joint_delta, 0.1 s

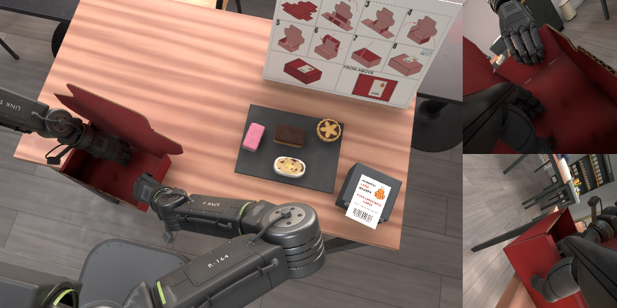R joints 79 52 -133 125 -2 -22 37, 347 -112 834, 35 2 -94, 5 100 4, 7, tips 14 36 101, 17 56 105, 3 55 104, -10 53 101, -23 54 92. L joints 91 18 -143 96 -14 5 90, 408 19 815, 0 -1 -100, 1 100 -1, 37, tips 12 -15 104, 18 -65 105, 3 -65 105, -10 -66 102, -23 -68 92. Torso joints 782. Base. Camera 194 -362 1812, 29 8 -95, 23 -97 -1

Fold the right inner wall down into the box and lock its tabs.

R497486504492510495499493t503523488i500481493m500493498r500498499l500499500 L487500500488496502495502t501502501i500500500m500501500r500500500l500500500 T499 B500500500
